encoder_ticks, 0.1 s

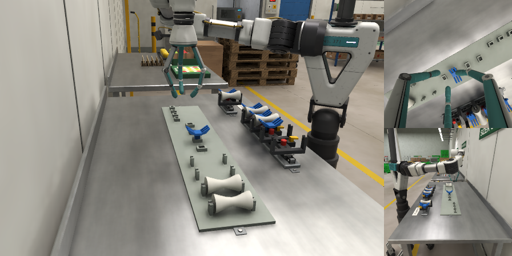R joints 115 77 -93 101 -82 106 46, 454 -400 185, 1 1 -100, -93 36 0, 47, tips 0 -30 199, 26 15 200, -26 15 200. Torso joints 291. Base. Camera 1272 65 438, -82 -43 -37, -47 88 2
3362,2928,992,3201,1112,3249,2572,47,0,-30,199,26,15,200,-26,15,200,291,0,0,2048

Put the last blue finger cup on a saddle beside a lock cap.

3310,2981,978,3299,1098,3155,2613,58,0,-35,199,30,17,200,-31,18,200,290,0,0,2048
